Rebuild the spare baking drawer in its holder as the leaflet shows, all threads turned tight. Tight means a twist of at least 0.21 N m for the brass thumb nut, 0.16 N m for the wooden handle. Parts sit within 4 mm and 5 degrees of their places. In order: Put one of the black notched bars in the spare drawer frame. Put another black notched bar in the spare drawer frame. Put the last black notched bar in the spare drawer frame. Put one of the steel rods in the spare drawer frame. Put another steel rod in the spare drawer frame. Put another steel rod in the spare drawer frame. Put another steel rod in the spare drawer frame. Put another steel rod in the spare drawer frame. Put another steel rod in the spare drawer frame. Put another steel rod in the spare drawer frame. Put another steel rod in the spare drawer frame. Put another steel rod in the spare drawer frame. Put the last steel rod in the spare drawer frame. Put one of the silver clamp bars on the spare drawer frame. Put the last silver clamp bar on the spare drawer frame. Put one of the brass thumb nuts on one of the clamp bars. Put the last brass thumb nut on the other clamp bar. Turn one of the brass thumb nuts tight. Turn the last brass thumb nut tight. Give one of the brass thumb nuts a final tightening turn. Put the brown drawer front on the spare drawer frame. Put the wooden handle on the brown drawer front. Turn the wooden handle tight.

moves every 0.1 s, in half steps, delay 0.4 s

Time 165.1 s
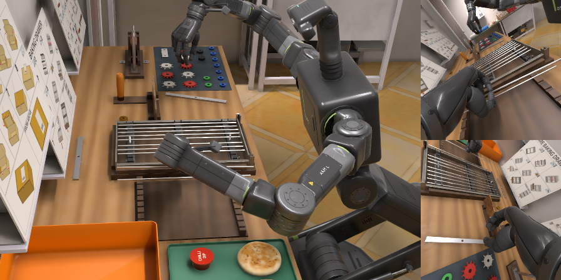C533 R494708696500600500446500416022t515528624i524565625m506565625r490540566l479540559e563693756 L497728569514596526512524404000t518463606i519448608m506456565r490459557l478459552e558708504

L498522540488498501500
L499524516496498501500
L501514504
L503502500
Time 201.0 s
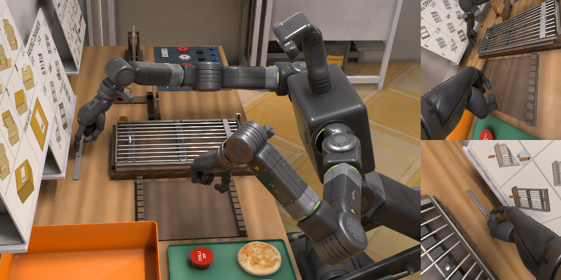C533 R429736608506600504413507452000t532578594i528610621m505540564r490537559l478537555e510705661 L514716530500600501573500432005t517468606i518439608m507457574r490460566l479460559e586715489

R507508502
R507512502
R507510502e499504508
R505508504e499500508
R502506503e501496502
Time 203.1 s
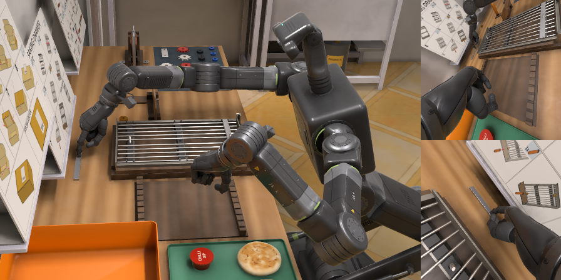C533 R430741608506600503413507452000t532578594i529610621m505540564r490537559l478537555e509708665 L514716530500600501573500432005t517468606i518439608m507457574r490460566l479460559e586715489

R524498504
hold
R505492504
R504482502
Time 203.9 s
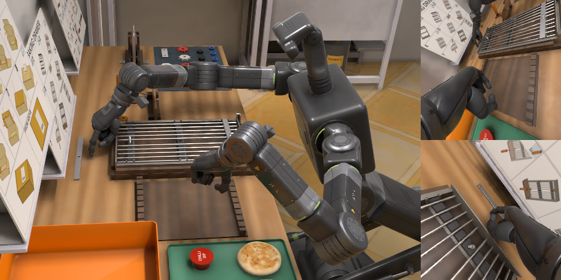C533 R439740610506600504413507452000t532578594i529609622m505540564r490537559l478537555e508712676 L514716530501600501573500432005t517468606i518439608m507457574r490460566l479460559e586715489

R498450550500518503500
R490468566499528506500e504484540
R483484576499534508500e502492549
R479488584500538510500
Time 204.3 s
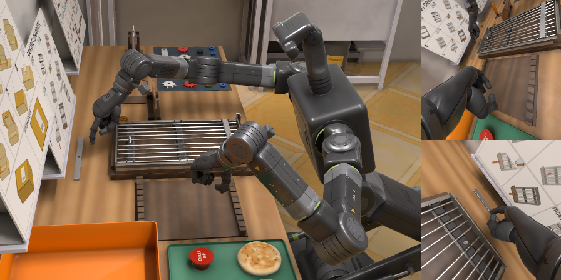C533 R440730612506600503412506453000t532578594i529609622m505540564r490537559l478537555e508707677 L515716530500600501573500432005t517468606i518439608m507457574r490460566l479460559e586715489

R479490584499538508500
R479488584499538508500
R481488586500540510500
R481490586502540509500
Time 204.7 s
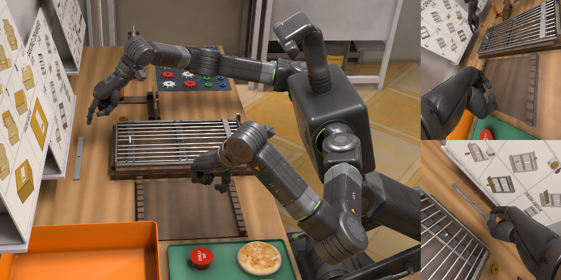C533 R437724626501600502404502472000t532578594i529609622m505540564r490537559l478537555e508704686 L515716530501600501573500432005t517468606i518439608m507457574r490460566l479460559e586715489

R479490584502538509500
R479490584500538510500e507492525
R477492584500538510500e506492521
R470498579499536508500e503496508
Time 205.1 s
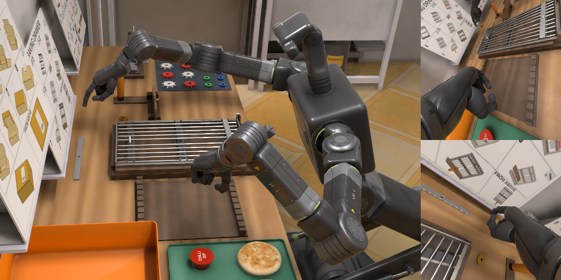C533 R431722643495600502400495500000t532578594i529609622m505540564r490537559l478537555e509704695 L515716530500600501573500432005t517468606i518439608m507457574r490460566l479460559e586716489

R459516562499528506500e497504490
R445536540501518504500
R440552521501510502500
R446552506
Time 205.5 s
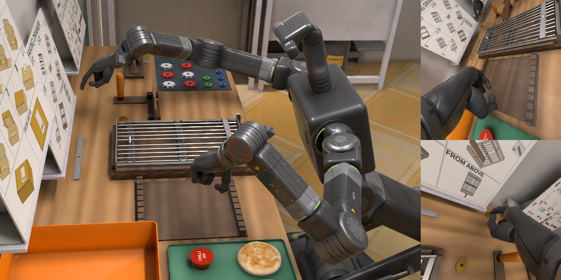C533 R426720661489599504404489527000t532578594i529609622m505540564r490537559l478537555e511703701 L515716530500600501573500432005t517468606i518439608m507457574r490460566l479460559e586715489

R458548502
R474544500
R486534498
R496518501
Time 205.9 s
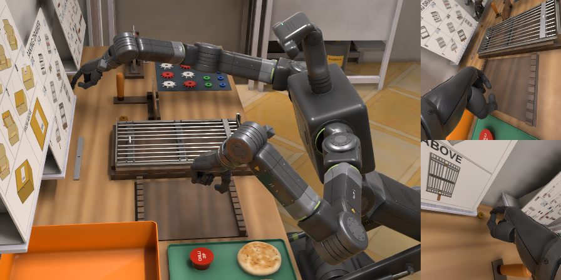C533 R414729668489599505409488539000t532578594i529609622m505540564r490537559l478537555e510705696 L514716530501600501573500432005t517468606i518439608m507457574r490460566l479460559e586715489

hold
hold
R503498500
hold
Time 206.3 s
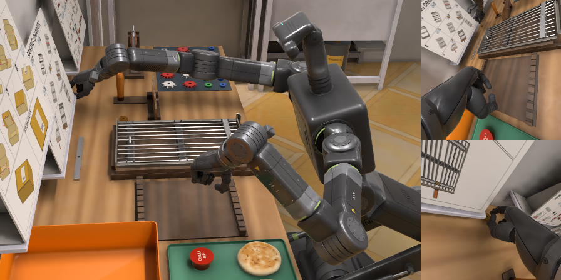C533 R409737668488599505409487539000t532578594i529609622m505540564r490537559l478537555e508708689 L515716530500600501573500432005t517468606i518439608m507457574r490460566l479460559e586715489

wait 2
R504500502
R502504503
R502508503500500503500
R501510502
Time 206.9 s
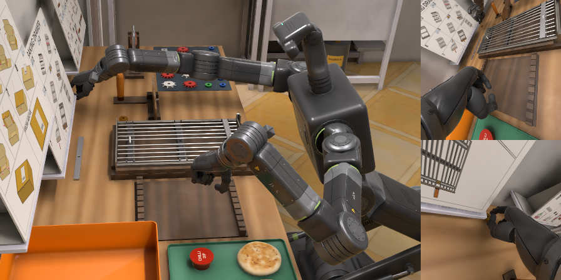C533 R409737667488599505409487538000t532578594i529609622m505540564r490537559l478537555e508708689 L514716530500600501573500432005t517468606i518439608m507457574r490460566l479460559e586715489

R501512502
R502510503
R504508502
R502506503
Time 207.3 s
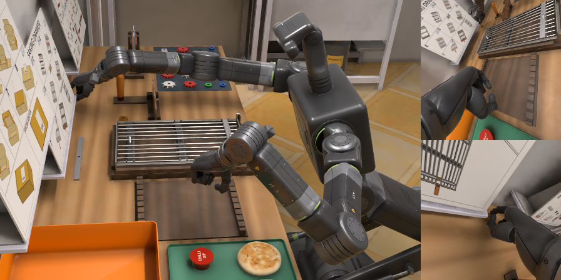C533 R409739668487599505409486538000t532578594i529609622m505540564r490537559l478537555e508709690 L515716530500600501573500432005t517468606i518439608m507457574r490460566l479460559e586715489

R502506503
R502506503
R504508502
R504508502
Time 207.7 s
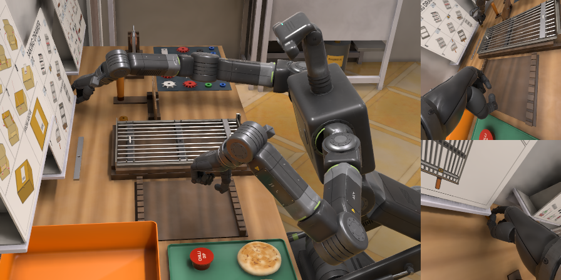C533 R408741667487599505409486538000t532578594i529609622m505540564r490537559l478537555e508711690 L514716530500600501573500432005t517468606i518439608m507457574r490460566l479460559e586715489

hold
R501498502
hold
Ri499499500
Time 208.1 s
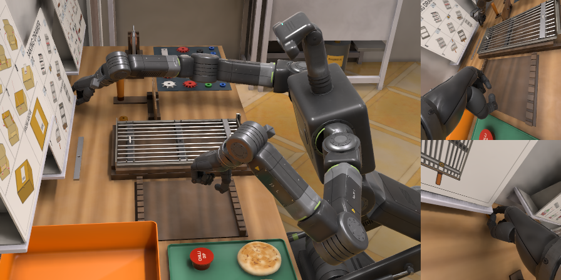C533 R409743667486599505409485538000t532578594i529610621m505540564r490537559l478537555e508712691 L515716530500600501573500432005t517468606i518439608m507457574r490460566l479460559e586715489

hold
hold
hold
hold
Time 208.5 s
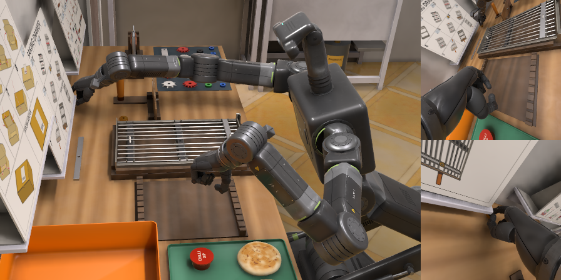C533 R408743667486599505409485538000t532578594i529610621m505540564r490537559l478537555e508712691 L514716530501600501573500432005t517468606i518439608m507457574r490460566l479460559e586715489

hold
R502500503
hold
Ri500499501
R505502504
R511502501i500498501
R521502501
R530502502i500498501
R534504501i500496501
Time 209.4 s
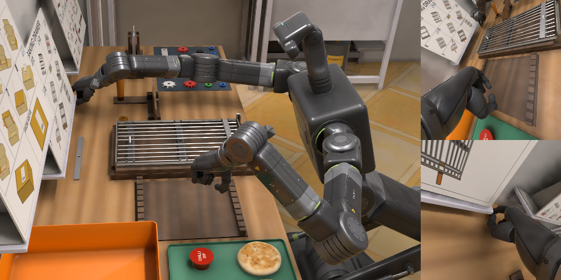C533 R408743667486599505409485538000t532578594i529611621m505540564r490537559l478537555e508712691 L515716530500600501573500432005t517468606i518439608m507457574r490460566l479460559e586715489

R534504501
R534506501i499494502
R534506501
R534506501
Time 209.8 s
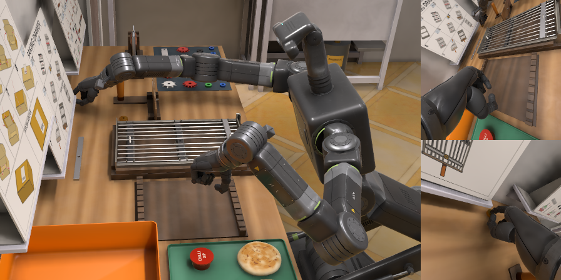C533 R412743668486599505409485538000t532578594i530613620m505540564r490537559l478537555e509713695 L514716530501600501573500432005t517468606i518439608m507457574r490460566l479460559e586715489

R534506501i498492503
R534508501
R536508500i497490503
R534510501
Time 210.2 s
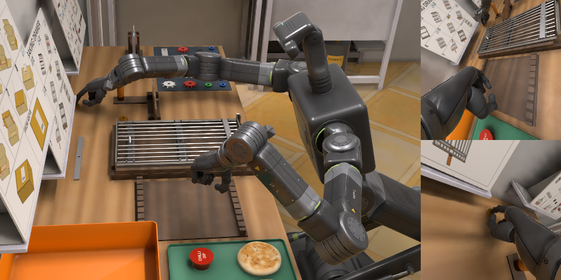C533 R419743668485599505409484538000t532578594i530614619m505540564r490537559l478537555e511716702 L515716530500600501573500432005t517468606i518439608m507457574r490460566l479460559e586715489

R531510501
R526510500i498488505
R518508501i497486505
hold
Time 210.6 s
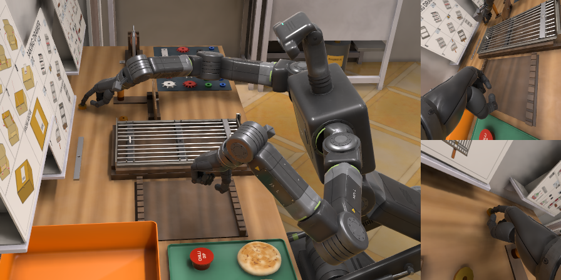C533 R425744667485599505409484538000t532578594i529614619m505540564r490537559l478537555e513718708 L515716530500600501573500432005t517468606i518439608m507457574r490460566l479460559e586715489

Ri498487505
R504510502i498487505
hold
R501498502500500500500i498485505
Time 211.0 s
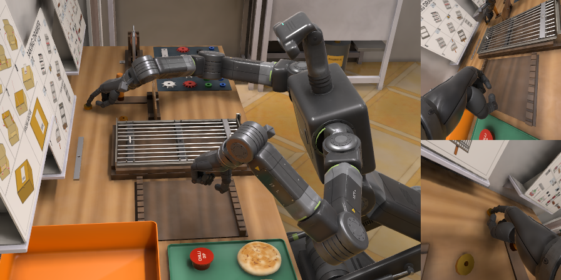C533 R429744667484599505409483538000t532578594i529614619m505540564r490537559l478537555e514719711 L515716530500600501573500432005t517468606i518439608m507457574r490460566l479460559e586715489

R501492502500500497500i498484505
R506484501499500493500i498485504
R508468497i499490503
R505448494i499492502
R504426489499498498500i501505499
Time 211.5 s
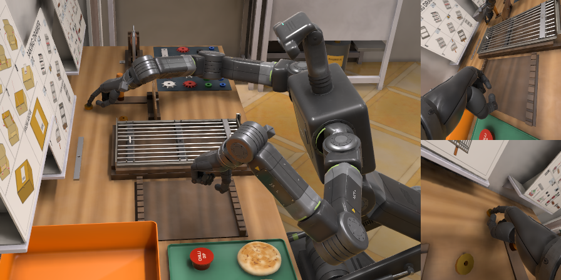C533 R429743668483598506409482538000t532578594i528611621m505540564r490537559l478537555e514719711 L515716530501600501573500432005t517468606i518439608m507457574r490460566l479460559e586715489

R508424481500492497500i501509498
R510444467501482494500i502510497
R509466453499474493500i501508497
R509486443499468493500e492486476
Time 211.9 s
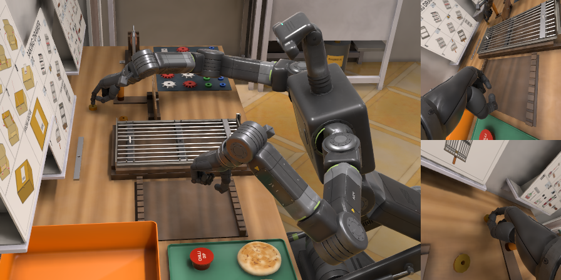C533 R429737667486599505409485538000t532578594i527597625m505540564r490537559l478537555e513715709 L514716530501600501573500432005t517468606i518439608m507457574r490460566l479460559e586715489

R508492438499464493500
R509496437500462490500
R509494437500462490500
R509494437500462490500
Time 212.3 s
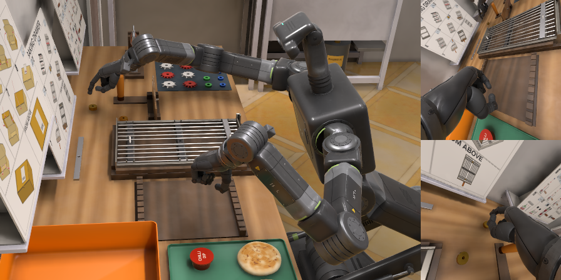C533 R431726660489599504405489528000t532578594i528607622m505540564r490537559l478537555e512710705 L515716530500600501573500432005t517468606i518439608m507457574r490460566l479460559e586715489

R509496437498462491500
R510496434498462491500
R508496435499462493500
R509496437501464492500
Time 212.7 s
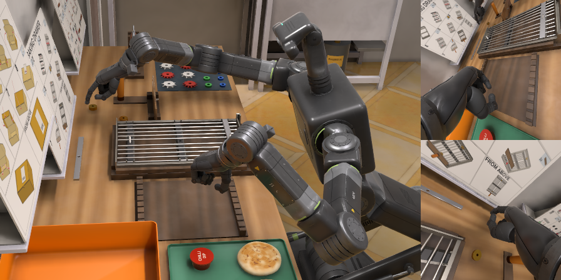C533 R433725646495600502400495501000t532578594i529610621m505540564r490537559l478537555e510708699 L515716530500600501573500432005t517468606i518439608m507457574r490460566l479460559e586715489

R511496439500464490500
R511496439498464491500
R504502444499470493500
R489516447499478496500
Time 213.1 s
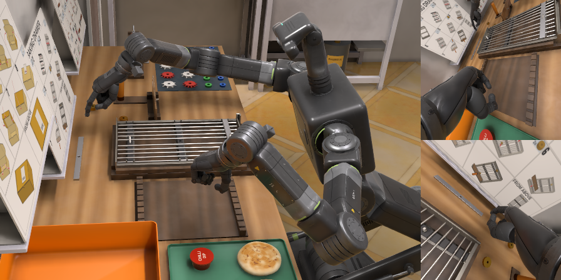C533 R435724632501600502404502474000t532578594i529610621m505540564r490537559l478537555e508707690 L514716530500600501573500432005t517468606i518439608m507457574r490460566l479460559e586715489

R478530449499486498500
R472542458500494500500e510486421
R475542471e512484427
R480538488e509492447
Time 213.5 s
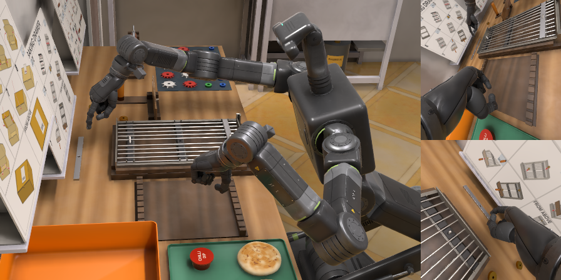C533 R436724620507600503413508451000t532578594i528610621m505540564r490537559l478537555e508704678 L515716530500600501573500432005t517468606i518439608m507457574r490460566l479460559e586715489

R489532496e507502469
R496518501e503504485
R500504503e501502492
hold
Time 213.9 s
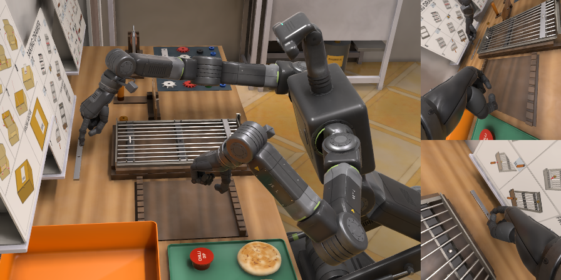C533 R431732610509600504417510445000t532578594i529610621m505540564r490537559l478537555e510701663 L514716529500600501573500432005t517468606i518439608m507457574r490460566l479460559e586715489

R505498504
hold
hold
hold
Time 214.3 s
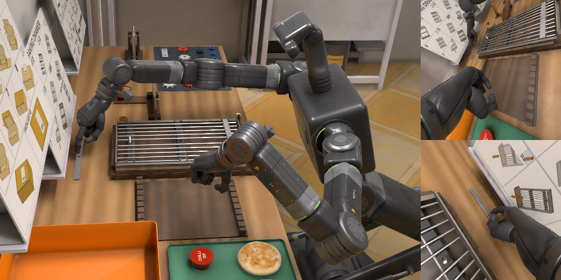C533 R429737609508600504417509446000t532578594i529610621m505540564r490537559l478537555e511702659 L514716530501600500573500432005t517468606i518439608m507457574r490460566l479460559e586715489

hold
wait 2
R505498504
hold
hold
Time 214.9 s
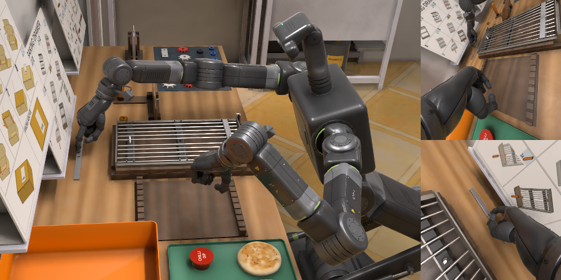C533 R429737609508600504417509446000t532578594i529610621m505540564r490537559l478537555e511702660 L514716530500600501573500432005t517468606i518439608m507457574r490460566l479460559e586715489

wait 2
R505502504
R505508504500500503500
R504510505
R504510505500500503500
R504508502
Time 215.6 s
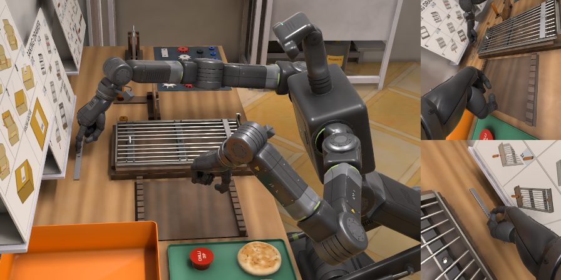C533 R429737609508600504417509446000t532578594i529610621m505540564r490537559l478537555e511702660 L515716530500600501573500432005t517468606i518439608m507457574r490460566l479460559e586715489

R504508502
R502504503
R502506503
R502508503
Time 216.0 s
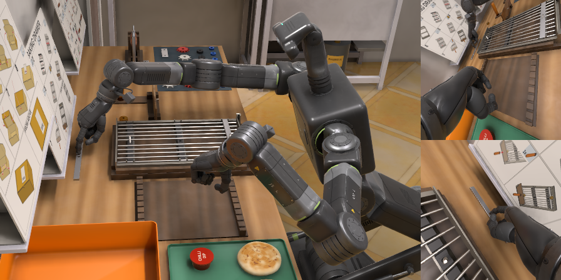C533 R429739609507600504416508446000t532578594i529610621m505540564r490537559l478537555e510704664 L514716530501600501573500432005t517468606i518439608m507457574r490460566l479460559e586715489

R502498503
hold
hold
hold
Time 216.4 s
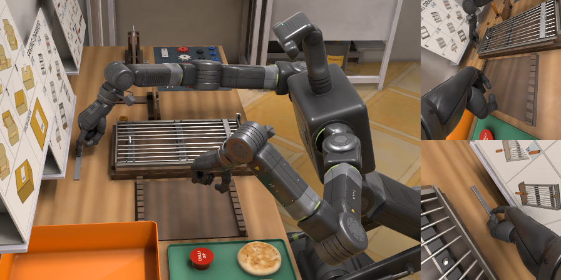C533 R429741609506600504416507446000t532578594i529610621m505540564r490537559l478537555e509705665 L515716530500600501573500432005t517468606i518439608m507457574r490460566l479460559e586715489

R505498504
hold
hold
Ri501499501
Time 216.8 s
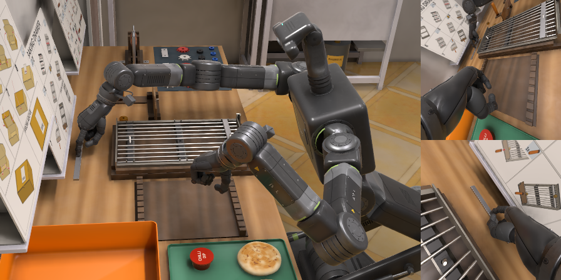C533 R429741609506600503416507446000t532578594i529610621m505540564r490537559l478537555e509705664 L514716530501600501573500432005t517468606i518439608m507457574r490460566l479460559e586715489

R504500502
hold
R504502502
R507502502i500501500
R510502503
R514502505i500501499
R519502505i501499500
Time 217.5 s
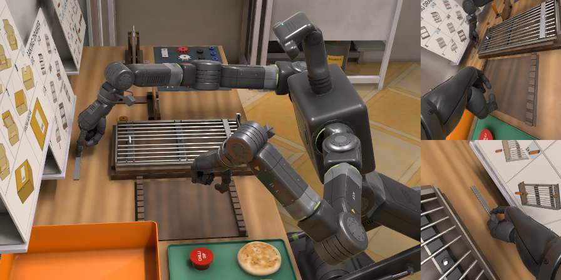C533 R429741609506600504416507446000t532578594i529610622m505540564r490537559l478537555e509705665 L515716530500600501573500432005t517468606i518439608m507457574r490460566l479460559e586715489

R522502506i501499500
R524500504i500497501
R524502504i500496501
R524502504i500495501
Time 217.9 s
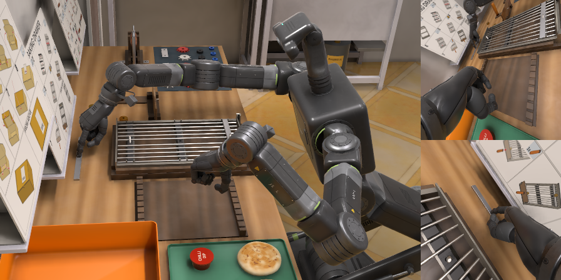C533 R431741609506600503416507446000t532578594i529613621m505540564r490537559l478537555e509706667 L514716530501600501573500432005t517468606i518439608m507457574r490460566l479460559e586715489

R522502506i500494502
R522502506
R519502505
R515502503i499494502
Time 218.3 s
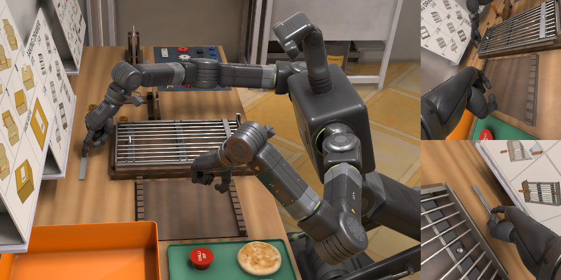C533 R435741610506600503416507446000t532578594i529613620m505540564r490537559l478537555e508708674 L515716530500600501573500432005t517468606i518439608m507457574r490460566l479460559e586715489

R510502503i499493502
hold
Ri500493502
Ri500494502
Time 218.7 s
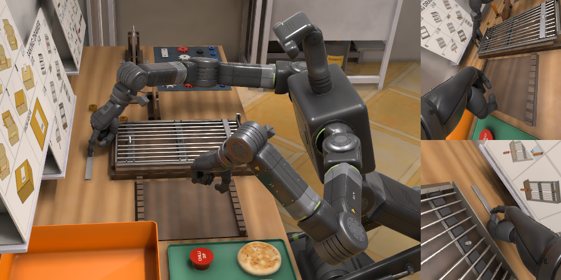C533 R438741611505600503416506446000t532578594i529612620m505540564r490537559l478537555e508710679 L515716530500600501573500432005t517468606i518439608m507457574r490460566l479460559e586715489

hold
Ri500494503 Le504492499
Le513480497
Ri499493503 Le518474496
Ri499494502 Le518476496
Le513480497
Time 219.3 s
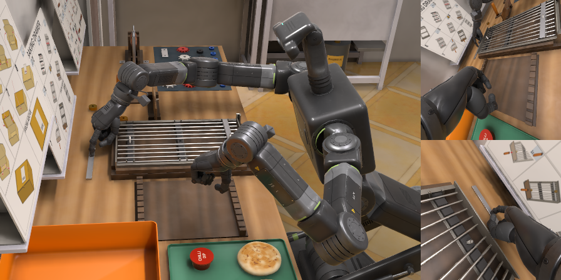C533 R439741610505600503416506446000t532578594i529610621m505540564r490537559l478537555e508710679 L515716530501600501573500432005t517468606i518439608m507457574r490460566l479460559e586715489

Le513482497
Ri500494502 Le512482499
Le510482497
Le509484498
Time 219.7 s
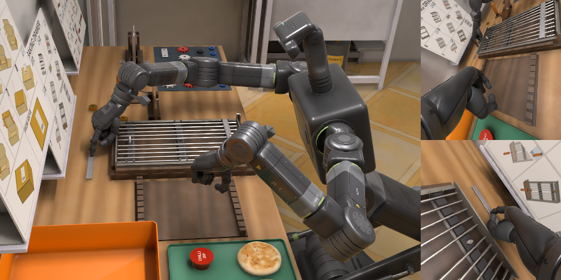C533 R439741610505600503416506446000t532578594i529610622m505540564r490537559l478537555e508710679 L515716530501600500573500432005t517468606i518439608m507457574r490460566l479460559e589711488

Le509486498
Re501496492 Le510482500
Ri500495501
Re498502494 Le508486501
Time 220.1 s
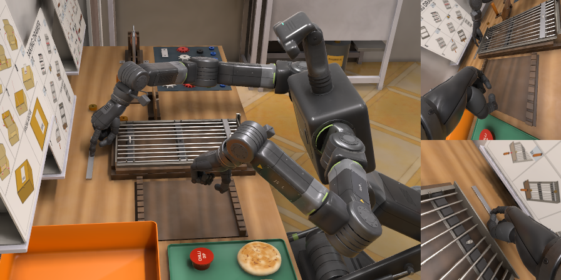C533 R439741610505600503416506446000t532578594i529609622m505540564r490537559l478537555e508710679 L515716530501600501573500432005t517468606i518439608m507457574r490460566l479460559e592707488

Le510482503
Le510480503
hold
Ri499495502 Le508480504
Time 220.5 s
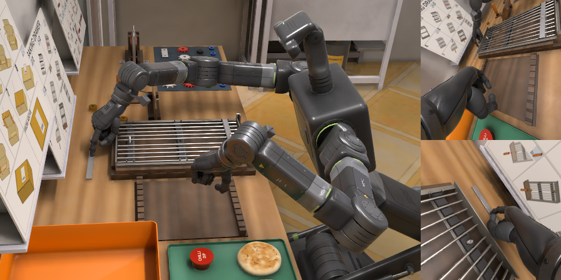C533 R439741610505600503416506446000t532578594i529609622m505540564r490537559l478537555e508709679 L515716530500600501573500432005t517468606i518439608m507457574r490460566l479460559e594704488

hold
Le507486502
Ri500496502
hold
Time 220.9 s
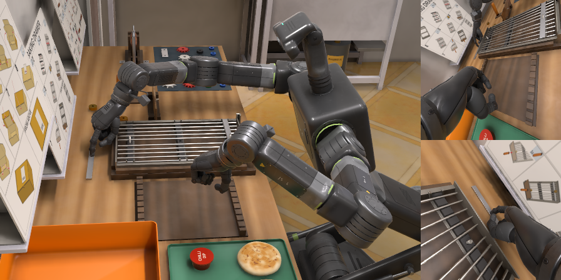C533 R439741611505600503416506446000t532578594i529609621m505540564r490537559l478537555e508709679 L515716530500600501573500432005t517468606i518439608m507457574r490460566l479460559e596701488

hold
R502504503 L482498519500494500500t500504500i499496500
R500500503i500497501 L460498536500488500500t500506500i499494500e463478508
R500488503 L437496556498482501500t500505500e440474514
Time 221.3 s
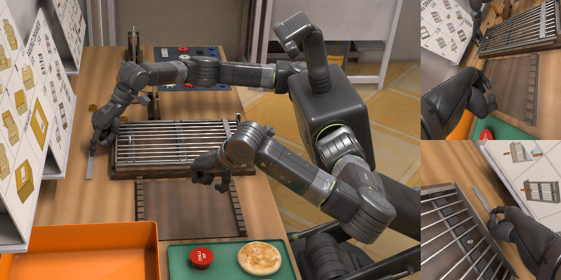C533 R439741610505600503416506446000t532578594i529609622m505540564r490537559l478537555e508709679 L515716530500600501573500432005t517468606i518439608m507457574r490460566l479460559e597698489

R501476504 L426498568500478500500e425472521
R502460503i500499500 L421498574500476500500
R504446505i500503499 L419496575500474503500
R505426509 L416496575500474503500
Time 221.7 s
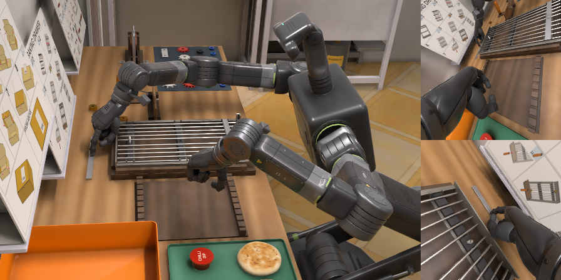C533 R439741610506600503416506446000t532578594i529609622m505540564r490537559l478537555e508709679 L511716533501600501576500435010t517471606i518436608m507457574r490460566l479460559e594696490

R505416519i500503499 L416498575500474503500e419450555
R499426541500502503500 L416498575500474500500
R490450566500506503500 L416496575500474503500
R483472592498508501500 L416496575500474503500
